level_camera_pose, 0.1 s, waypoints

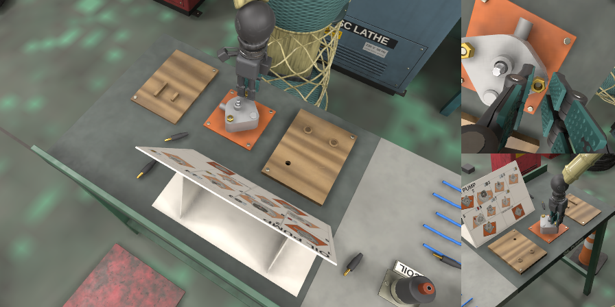R 51 732 571, -1 100 0, 39 0 92, 21. Camera 824, 0 89 45, 100 0 0
R513683393499600500539500592021

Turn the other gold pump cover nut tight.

R513682393499600500477499597021
